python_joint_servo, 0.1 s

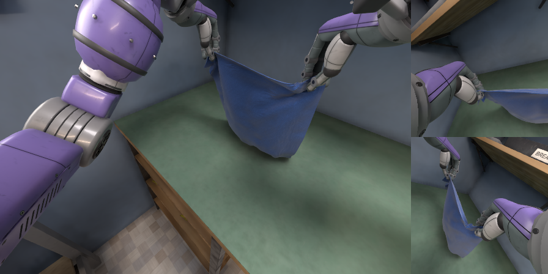R joints 118 51 -49 128 61 -102 60, 508 -164 281, 24 1 -97, 97 4 24, 0, tips 15 42 123, 21 55 125, 4 52 124, -12 49 122. L joints 108 13 -32 83 41 -89 26, 672 30 278, 18 -23 -96, -93 27 -24, 0, tips 15 -43 122, 21 -55 125, 4 -55 124, -12 -52 122. Torso joints 323. Base. Head 5 42. Camera 197 7 410, 74 7 -67, 9 -100 0
right.servo_j([2.062, 0.883, -0.852, 2.227, 1.059, -1.778, 1.041])
right.gripper.move(0.000)
right.move_thumb(0.015, 0.042, 0.123)
right.move_index(0.021, 0.055, 0.125)
right.move_middle(0.004, 0.052, 0.124)
right.move_ring(-0.012, 0.049, 0.122)
left.servo_j([1.885, 0.225, -0.554, 1.445, 0.724, -1.546, 0.451])
left.gripper.move(0.000)
left.move_thumb(0.015, -0.043, 0.122)
left.move_index(0.021, -0.055, 0.125)
left.move_middle(0.004, -0.055, 0.124)
left.move_ring(-0.012, -0.052, 0.122)
torso.move(0.323)
base.move(0.000, 0.000, 0.000)
head.move(0.088, 0.734)

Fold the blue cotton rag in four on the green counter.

right.servo_j([1.995, 0.856, -0.789, 2.231, 1.025, -1.812, 1.017])
right.move_thumb(0.016, 0.055, 0.118)
right.move_index(0.020, 0.046, 0.122)
right.move_middle(0.004, 0.051, 0.123)
left.servo_j([1.865, 0.204, -0.524, 1.433, 0.699, -1.557, 0.428])
left.move_thumb(0.017, -0.055, 0.117)
left.move_index(0.020, -0.047, 0.121)
left.move_middle(0.004, -0.053, 0.123)
torso.move(0.337)
